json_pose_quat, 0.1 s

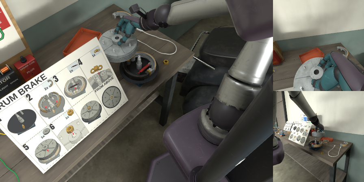R 549 141 186, 9 63 -77, 99 -14 0, 24, tips 14 20 124, 14 72 125, 6 45 62, -10 43 56, -22 42 51. Base. Camera -120 406 843, 50 -26 -82, -47 -89 0
{"arm": {"position": [0.549, 0.141, 0.186], "rotation": [0.223, -0.709, -0.618, -0.255], "gripper": 0.024, "thumb": [0.014, 0.020, 0.124], "index": [0.014, 0.072, 0.125], "middle": [0.006, 0.045, 0.062], "ring": [-0.010, 0.043, 0.056], "little": [-0.022, 0.042, 0.051]}, "base": [0.000, 0.000, 0.000]}

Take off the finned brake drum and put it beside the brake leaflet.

{"arm": {"position": [0.562, 0.188, 0.173], "rotation": [0.250, -0.639, -0.688, -0.234], "gripper": 0.009, "thumb": [0.019, 0.051, 0.115], "index": [0.019, 0.041, 0.115], "middle": [0.006, 0.044, 0.063], "ring": [-0.011, 0.044, 0.055]}}
